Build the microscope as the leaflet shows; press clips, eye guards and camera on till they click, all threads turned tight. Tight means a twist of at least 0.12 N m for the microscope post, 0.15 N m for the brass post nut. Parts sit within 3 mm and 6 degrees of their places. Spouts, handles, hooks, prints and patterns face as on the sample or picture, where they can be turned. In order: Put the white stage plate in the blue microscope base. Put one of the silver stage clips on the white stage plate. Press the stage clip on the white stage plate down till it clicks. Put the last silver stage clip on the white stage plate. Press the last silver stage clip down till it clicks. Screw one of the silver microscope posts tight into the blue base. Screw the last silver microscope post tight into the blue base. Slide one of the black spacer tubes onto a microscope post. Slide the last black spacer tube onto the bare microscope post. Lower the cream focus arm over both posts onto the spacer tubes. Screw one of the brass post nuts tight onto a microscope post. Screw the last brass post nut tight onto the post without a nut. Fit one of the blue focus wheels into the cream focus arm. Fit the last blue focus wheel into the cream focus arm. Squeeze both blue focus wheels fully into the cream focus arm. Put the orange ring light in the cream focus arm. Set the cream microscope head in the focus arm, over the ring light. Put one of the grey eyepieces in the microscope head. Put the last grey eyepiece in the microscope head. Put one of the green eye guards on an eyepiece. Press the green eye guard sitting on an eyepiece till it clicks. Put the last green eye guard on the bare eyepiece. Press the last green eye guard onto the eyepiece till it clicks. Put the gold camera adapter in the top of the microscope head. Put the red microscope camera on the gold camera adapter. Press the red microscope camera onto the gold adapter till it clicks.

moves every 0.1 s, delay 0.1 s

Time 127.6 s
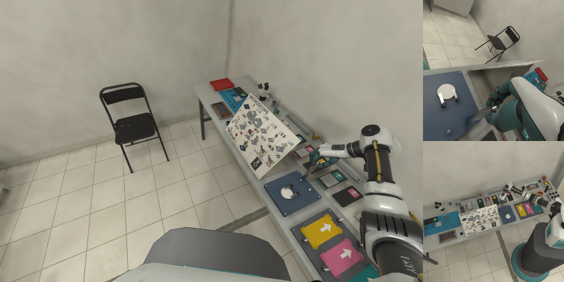C549 R620650343497600502416497554010t515533624i524556625m505560625r490543556l478542551e601602265

R498502499
R498502499
R499502499
R499502499
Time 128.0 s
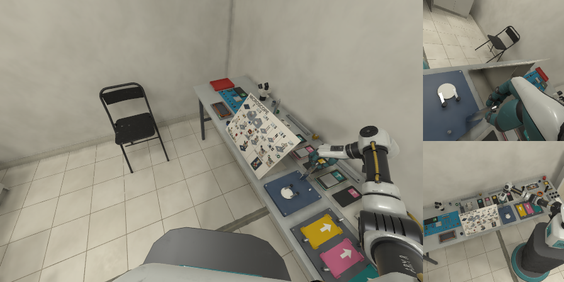C549 R619651343497600502416497554010t515533624i524556626m505560625r490543556l478542551e600602265

R499502499
R499502499
R498501499
hold
